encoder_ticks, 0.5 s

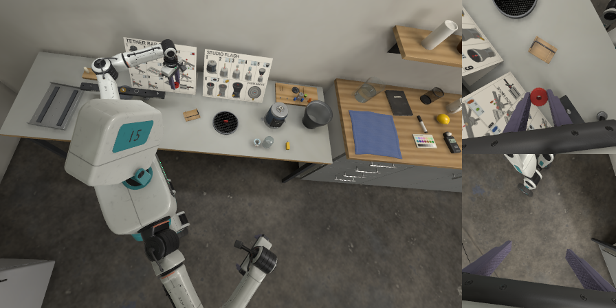R joints 119 90 -100 117 -81 107 -86, 329 -429 254, 0 0 -100, 90 43 0, 128. L joints 87 87 -81 92 90 -96 129, 386 543 190, 0 0 -100, -83 -55 0, 38. Torso joints 390. Base. Camera 194 -267 1218, 26 26 -93, 88 -46 12
3405,3070,910,3385,1129,3265,1066,128,3043,3034,1123,3093,3070,952,3513,38,390,0,0,2048

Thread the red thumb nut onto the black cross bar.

3405,3070,911,3388,1130,3264,1068,128,3043,3038,1124,3095,3071,952,3510,28,390,24,3,2225
